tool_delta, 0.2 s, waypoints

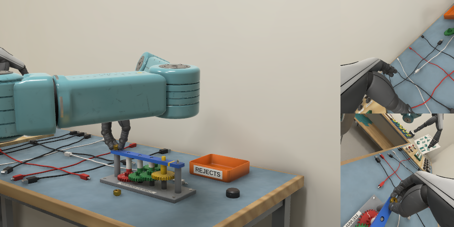R -137 280 1135, 1 100 0, -83 0 55, 8, tips 15 36 124, 24 59 125, 6 58 125. L -448 170 1288, 0 100 0, -62 0 -78, 96, tips 15 12 123, 21 -106 124, 4 -106 125. Base. Camera 375, 0 17 98, 100 1 0

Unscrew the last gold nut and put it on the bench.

R500501500500499443492t502518493i498490496m500492497 L500500500 B500500500
